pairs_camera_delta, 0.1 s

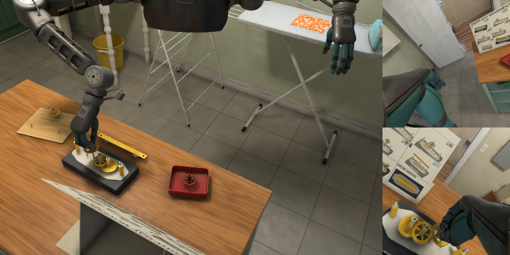R -335 51 1089, -3 73 68, -51 57 -64, 3, tips 15 38 125, 24 56 125, 6 55 125, -10 43 56. L 434 -211 1025, -3 73 68, 3 -68 73, 96, tips 15 12 123, 21 -106 124, 4 -106 125, -13 -107 122. Base. Camera 906, 3 -73 -68

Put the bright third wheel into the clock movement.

R: position x=+0 y=+2 z=+1 grip=-3 thumb thumb_x=+1 thumb_y=+9 thumb_z=-3 index index_x=-1 index_y=-5 index_z=-2 middle middle_x=+0 middle_y=-5 middle_z=-2 ring ring_x=+0 ring_y=+0 ring_z=+0 | L: position x=+0 y=+0 z=+0 | base forward=+0 left=+0 turn_left=+0.0
